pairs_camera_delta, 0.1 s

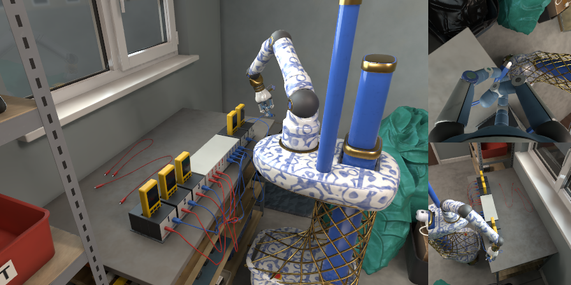R 315 -165 1699, 42 83 37, 5 39 -92, 13, tips 0 -5 143, -18 -10 95, -7 15 147. Base. Camera 1501, -4 -88 -47

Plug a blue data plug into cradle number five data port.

position x=+8 y=-12 z=-5 rotation rx=+4.1 ry=+8.1 rz=+3.4 grip=+1 thumb thumb_x=+0 thumb_y=+19 thumb_z=-13 index index_x=+0 index_y=+0 index_z=+0 middle middle_x=+10 middle_y=-25 middle_z=-11 | base forward=+0 left=+0 turn_left=+0.0
